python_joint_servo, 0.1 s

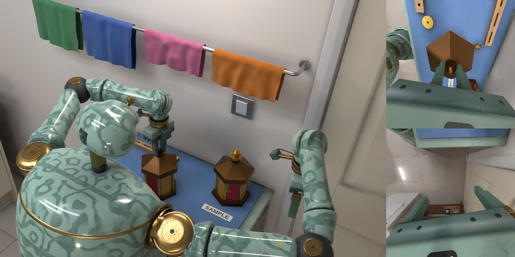R joints 128 76 -98 104 -132 140 -127, 410 -434 274, 0 -1 -100, 98 20 0, 110. L joints 112 26 -94 104 138 -109 13, 441 77 202, 0 0 -100, 99 -17 0, 26. Torso joints 318. Base. Camera -446 -561 1119, 70 39 -60, 52 -86 4
right.servo_j([2.230, 1.334, -1.713, 1.812, -2.306, 2.440, -2.210])
right.gripper.move(0.110)
left.servo_j([1.953, 0.455, -1.634, 1.823, 2.410, -1.901, 0.230])
left.gripper.move(0.026)
torso.move(0.318)
base.move(0.000, 0.000, 0.000)

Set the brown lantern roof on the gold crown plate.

right.servo_j([2.229, 1.333, -1.713, 1.811, -2.306, 2.439, -2.210])
left.servo_j([1.945, 0.456, -1.636, 1.827, 2.399, -1.895, 0.229])
left.gripper.move(0.015)
